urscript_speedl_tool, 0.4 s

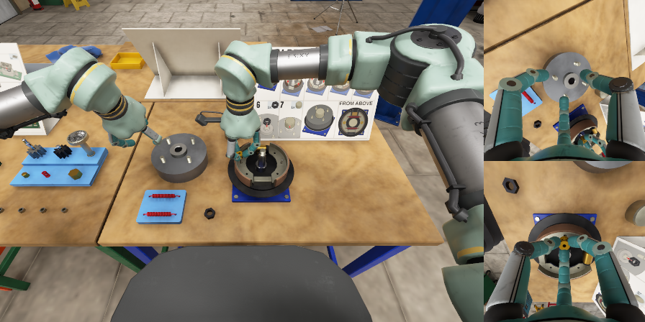R -3 444 389, 0 100 -1, 49 0 87, 12, tips 0 -15 146, 14 7 146, -10 5 147. L -259 403 416, -4 91 42, -8 -42 90, 56, tips 0 36 147, 31 -18 146, -31 -18 147. Base. Head 0 51. Camera 568, 0 78 63, 100 0 0

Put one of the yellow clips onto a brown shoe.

speedl(in_tool([-0.008, 0.005, 0.016, -0.02, 0.01, 0.00]), a=5) # right
rq_move(255) # right
set_thumb([0.000, 0.000, 0.000]) # right
set_index([0.000, 0.000, 0.000]) # right
set_middle([0.000, 0.000, 0.000]) # right
speedl(in_tool([0.000, 0.000, 0.000, 0.00, 0.00, 0.00]), a=5) # left
rq_move(155) # left
set_thumb([0.000, 0.000, 0.000]) # left
set_index([0.000, 0.000, 0.000]) # left
set_middle([0.000, 0.000, 0.000]) # left
set_base([0.000, 0.000, 0.000])
set_head([0.00, 0.00])
